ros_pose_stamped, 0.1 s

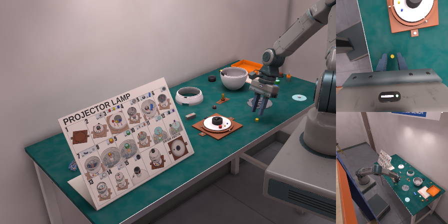R 400 -301 50, 10 32 -94, 95 -33 -1, 28. Base. Camera -90 977 790, 52 -70 -48, -82 -57 -5
pose: {position: {x: 0.3997, y: -0.3007, z: 0.0497}, orientation: {x: -0.802, y: -0.571, z: -0.137, w: 0.104}}
gripper: {position: 0.0280}
base: {forward: 0.0000, left: 0.0000, turn_left: 0.000}

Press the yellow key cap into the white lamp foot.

pose: {position: {x: 0.3995, y: -0.3003, z: 0.0512}, orientation: {x: -0.800, y: -0.596, z: -0.050, w: 0.042}}
base: {forward: -0.0001, left: 0.0000, turn_left: -0.001}
